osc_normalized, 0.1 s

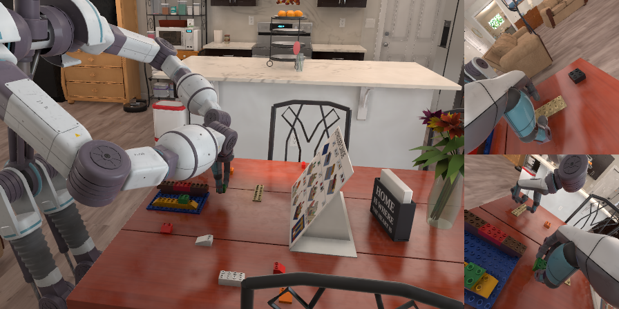R 532 246 839, 0 0 -100, -11 99 0, 25, tips 21 35 153, 34 80 155, 9 81 154. L 333 468 794, 0 0 -100, 99 11 0, 25, tips 24 -26 133, 25 -90 135, 8 -54 93. Base. Camera 905 -961 1452, -25 90 -36, 96 27 1

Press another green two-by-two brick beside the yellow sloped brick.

[-0.161, -0.091, 0.044, 0.000, 0.000, 0.000, 0.82, -0.002, -0.012, 0.000, -0.004, 0.007, 0.001, 0.000, 0.000, 0.000, 0.000, 0.000, 0.000, 0.000, 0.000, 0.000, 0.57, 0.000, 0.000, 0.000, 0.000, 0.000, 0.000, 0.000, 0.000, 0.000, 0.000, 0.000, 0.000]
